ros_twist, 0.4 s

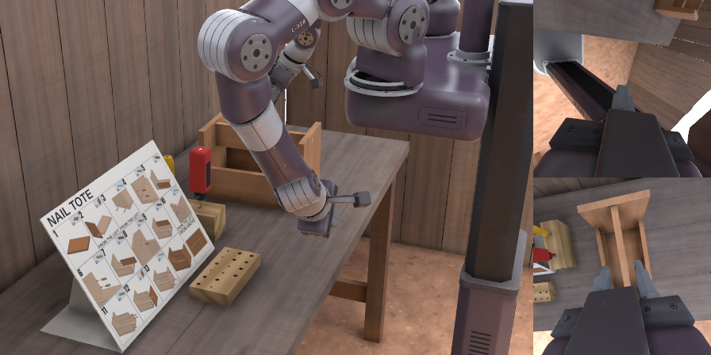R 484 -368 1021, 46 1 -89, 4 -100 1, 43. L 146 172 1007, -5 -76 -64, 4 -65 76, 0. Base. Camera -185 1350 1663, 33 -84 -42, -93 -36 0

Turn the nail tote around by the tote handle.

right_twist: {linear: {x: -0.012, y: 0.000, z: 0.076}, angular: {x: 0.00, y: 0.00, z: 0.00}}
right_gripper: {position: 0.043}
left_twist: {linear: {x: 0.000, y: 0.000, z: 0.000}, angular: {x: 0.00, y: 0.00, z: 0.00}}
left_gripper: {position: 0.000}
cmd_vel: {linear: {x: 0.000, y: 0.000}, angular: {z: 0.000}}
